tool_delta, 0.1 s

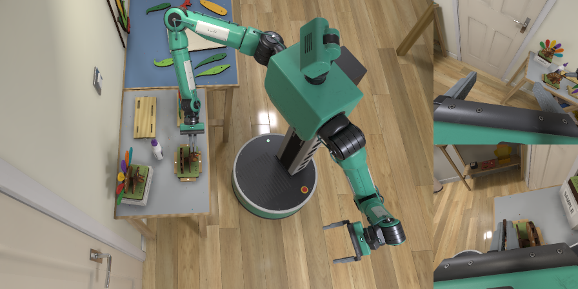R -93 1557 640, 5 57 -82, -100 1 -5, 5. L 429 1331 176, -88 45 -14, -25 -19 95, 110. Base. Camera 1734, 1 92 39, 100 -1 0

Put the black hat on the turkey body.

R496500502499500500495 L500500500500500500500 B500500500
